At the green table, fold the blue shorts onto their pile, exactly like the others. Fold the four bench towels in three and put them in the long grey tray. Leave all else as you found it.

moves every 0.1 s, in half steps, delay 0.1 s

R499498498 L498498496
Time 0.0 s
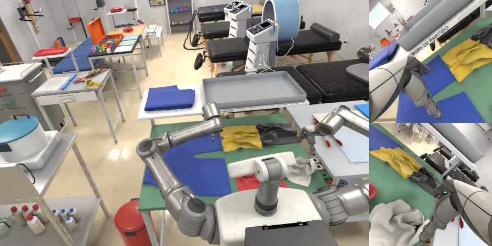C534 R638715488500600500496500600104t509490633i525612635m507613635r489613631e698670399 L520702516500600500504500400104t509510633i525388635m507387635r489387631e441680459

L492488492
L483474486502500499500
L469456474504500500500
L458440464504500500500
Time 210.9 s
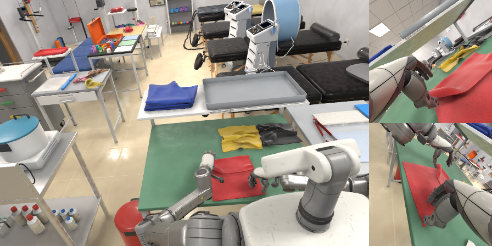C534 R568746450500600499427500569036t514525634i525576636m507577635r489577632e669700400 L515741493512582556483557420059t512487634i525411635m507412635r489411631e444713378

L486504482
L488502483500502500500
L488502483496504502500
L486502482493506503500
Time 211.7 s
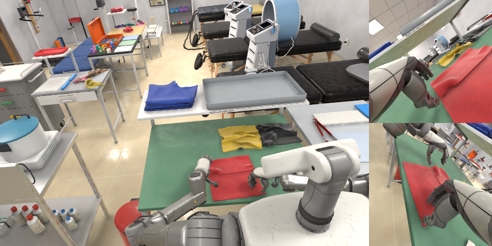C534 R568746451500600499428500569036t514525634i525576636m507577635r489577632e669700400 L509743485513586550477551417059t512487634i525411635m507412635r489411631e435706375

L492498482493506503500
L494498487495504502500
L497500493
hold
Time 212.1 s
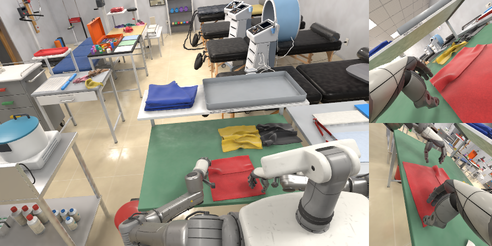C534 R568746450500600500427500569036t514525634i525576636m507577635r489577632e669700400 L507743482514588545474547416059t512487634i525411635m507412635r489411631e432703375

hold
R502498499t500502500i500498500m500499500r500498500 L502496490496504502500t500498500i500502500m500502500r500502500
R503498501t500504499 L503494481493508503500t501495500i500505500m500505500r500505500
R503498503t501508498i499495499m500498499 L505492472487512506500t501492500i500508500m500508500r500508500
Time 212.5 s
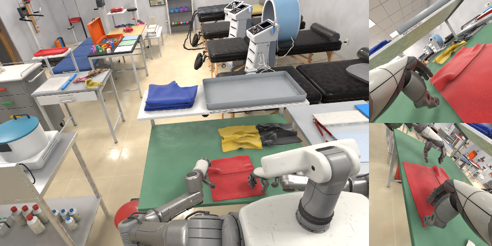C534 R568746451500600499427500569034t514526634i525575636m507576635r489576632e669700400 L507743481514589543472546416057t513486634i525412635m507413635r489412631e430700376

R504498505502498499500t500501500i500499500m500500501 L508492464484514507500t502490500i500510500m500510500r500510500e472436526
R504500505t500498501i500501500m500499500 L509494461484516507500t501495500i500505500m500505500r500505500e473432527
R503500503 L510496458482516508500t501496500i500505500m500505500r500505500e478436525
R503500503 L512496458482516508500t500501500i501500500m500501500r500504500
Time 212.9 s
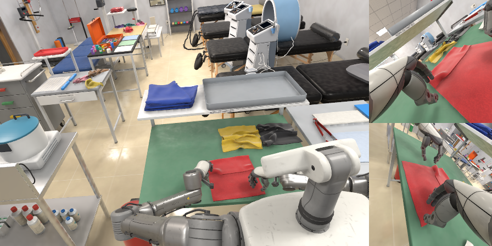C534 R569747452500600500427500568031t515528634i525574635m507575635r489575632e669699401 L509742473513594532461535415038t514477634i525422635m507422635r489421631e425687380

R503498501500498500500 L512494458482518508500t500493498i500504499m500503499r500503500
L514496457482518508500t500499500i500501500m500501500
R502498499 L514498457482516508500t500498500m500501500
L515504456483516510500t500491498i499504499m500503499
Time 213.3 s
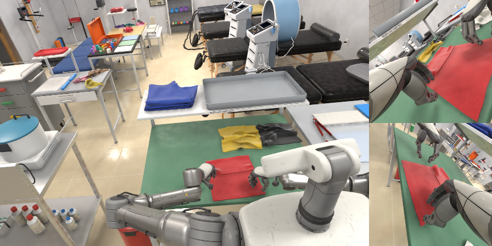C534 R569747452500600500426500568031t515527634i525575635m506575635r489575632e670699401 L511742464511598519449521417033t515474634i525425635m507425635r489425631e422676385

L517508455483516512500t500499500i500501500m500501500
R499500498 L521512453483516512500t500495499i500503500m500502500
L521514453483516512500t499505501i500499501m500499501
R501500497 L518514461487514510500
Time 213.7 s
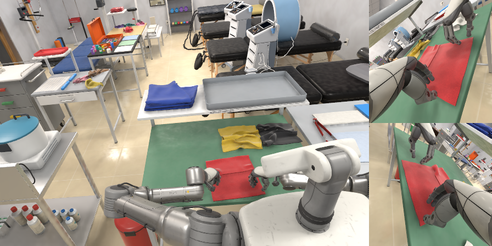C534 R569747452500600500426500568031t515527634i525575635m506575635r489575632e669699401 L515745454504600506438507422026t515469633i525427635m507427635r489425631e424670390

R501500497 L514510472490510507500i500498500e511480524
L508506483m500499500
hold
hold
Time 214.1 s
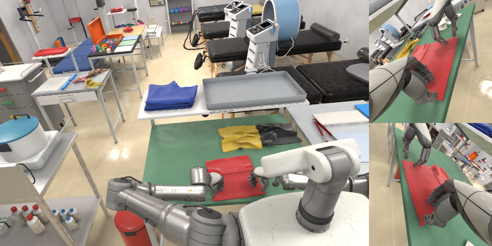C534 R569747452500600500426500568031t515527634i525575635m506575635r489575632e670699401 L517747449500600500434500425032t515473634i525425635m507426635r489425631e425668392

hold
R502502499 L502500499
R502504499 L502504499
R502508499 L502508499
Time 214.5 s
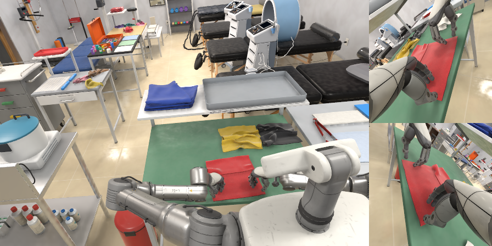C534 R569748452500600500426500568031t515527634i525575635m506575635r489575632e670699401 L517748449500600500434500425032t515473634i525425635m507425635r489425631e425668392

R503512501 L500510500
R503514501 L500512500
R504512500 L500512500
R504510498e501498502 L502510499
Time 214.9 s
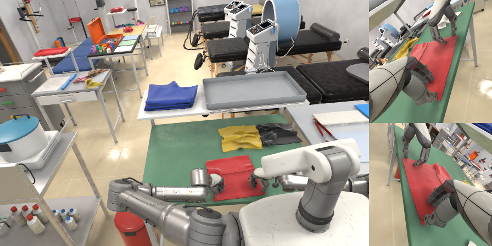C534 R570750453500600500426500568031t515527634i525575635m506575635r489575632e669700400 L517750449500600500434500425032t515473634i525425635m507425635r489425631e425670392

R502506499 L502506499
R502506499 L502504499
Rt500499500m500500501
hold
Rm500501501 Li501499501
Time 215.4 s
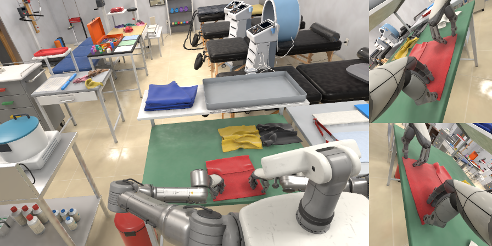C534 R570751453500600500426500567031t515527634i525574635m506574635r489575632e670700400 L517751449500600500434500425031t515474634i525426635m506426635r489425631e426671392

Rt500502500i500499500m500499500r500498500 Lt500499501i501500501m500501501r500502500
R500504500t501505500i500496500m500495500r500494500 L503504501t501495500i500503500m500504500r500505500
R498504501 L503504503i500505500m500505500
R496504502t501505500i500496500m500495500r500494500 L503504503t501494500i500505500m500505500r500505500
R496504502t501504500i500496500m500495500r500494500 L503504503i500504500m500504500r500505500
R496504502t501504500i500496500r500494500 L503504503t501496500i500505500m500504500r500505500
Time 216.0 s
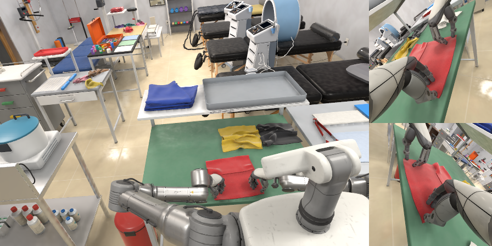C534 R569751454500600500426500568021t515532634i525570635m506568635r489568632e669700401 L518751450500600500434500425021t515468634i525431635m507432635r489431631e427671393

R497504503t501504500i500496500m500496500r500494500 L503504503t501495500i500505500m500504500r500505500
R497504503t501505500i500496500m500495500r500494500 L503504501t501495500i500505500m500504501r500505500
R497504503t501505500i500496500r500494500 L503504501t501495500i500505500m500504501r500505500
R496504502t501505500i500496500m500496500r500494500 L503504503t501495500i500505500m500505500r500505500
